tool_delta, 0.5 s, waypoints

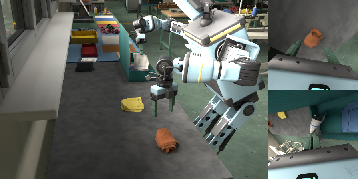R 58 521 1848, 7 89 -45, -16 46 88, 4. L 133 549 1048, 0 100 -1, 83 0 56, 80. Base. Camera 710, 1 40 92, 100 -2 0

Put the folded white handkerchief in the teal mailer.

R500552559505500500502 L500500500 B500500500
